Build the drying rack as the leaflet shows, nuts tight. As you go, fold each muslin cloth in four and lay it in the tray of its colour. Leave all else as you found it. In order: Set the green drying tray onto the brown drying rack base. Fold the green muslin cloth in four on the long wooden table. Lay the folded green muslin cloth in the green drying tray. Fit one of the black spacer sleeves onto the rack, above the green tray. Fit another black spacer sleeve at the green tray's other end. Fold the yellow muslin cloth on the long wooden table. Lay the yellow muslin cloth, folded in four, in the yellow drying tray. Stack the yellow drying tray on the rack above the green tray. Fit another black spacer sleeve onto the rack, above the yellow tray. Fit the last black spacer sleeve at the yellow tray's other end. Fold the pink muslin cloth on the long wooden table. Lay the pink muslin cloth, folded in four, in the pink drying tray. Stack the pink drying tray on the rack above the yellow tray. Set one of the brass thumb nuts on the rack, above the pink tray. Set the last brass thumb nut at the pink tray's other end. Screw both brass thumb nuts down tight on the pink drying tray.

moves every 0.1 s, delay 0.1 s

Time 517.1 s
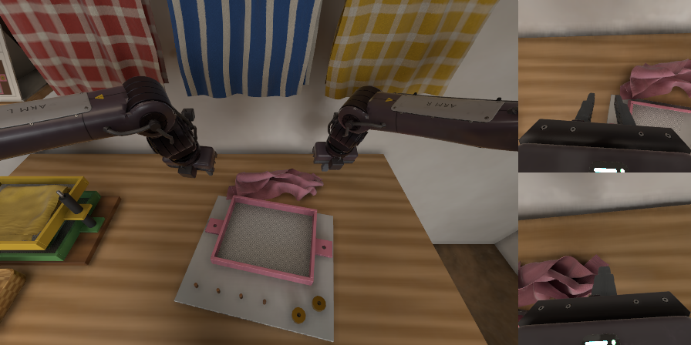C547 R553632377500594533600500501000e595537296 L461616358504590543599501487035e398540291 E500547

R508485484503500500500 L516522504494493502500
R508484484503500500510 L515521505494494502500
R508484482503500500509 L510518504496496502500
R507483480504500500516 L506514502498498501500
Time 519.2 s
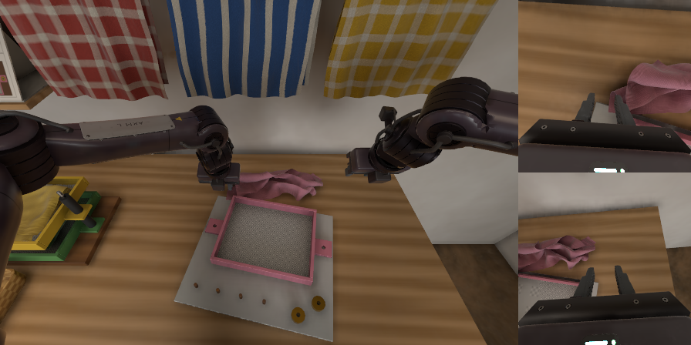C547 R563607349500587550600500501036e619532269 L471640363494595531600506500035e417549303 E500547

hold
R499499499
hold
L499501499
L498503499
L498506500
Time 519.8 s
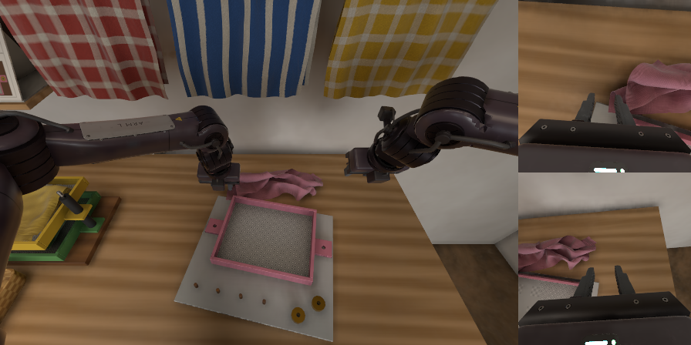C547 R562607349500587550600500501036e619532270 L471640363494595531600506500035e417550303 E500547

L497509500
L497510500
L498508500
L499504499
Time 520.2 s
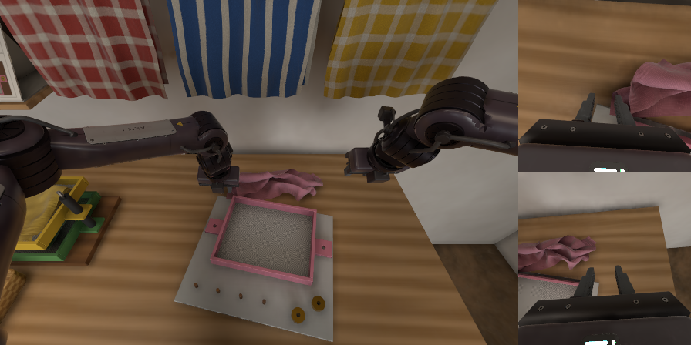C547 R562607349500587550600500501036e619532270 L471644363494595531600506500035e417551303 E500547

hold
hold
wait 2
L498499499
L497499499
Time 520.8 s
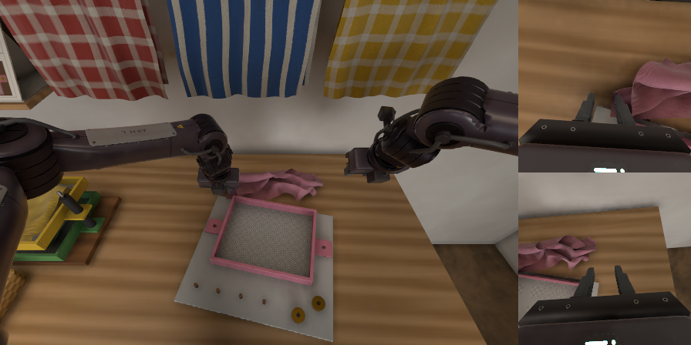C547 R562607349500587550600500501036e619532270 L470645363494595531600506500035e417552303 E500547

hold
hold
hold
L500500499
L500501499
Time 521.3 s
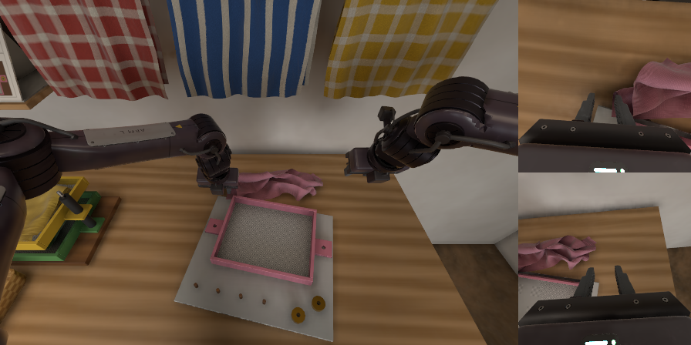C547 R562607349500587550600500501036e619532270 L470645363494595531600506500035e417552303 E500547

L499502499
L499502499
L499502499
L499503499
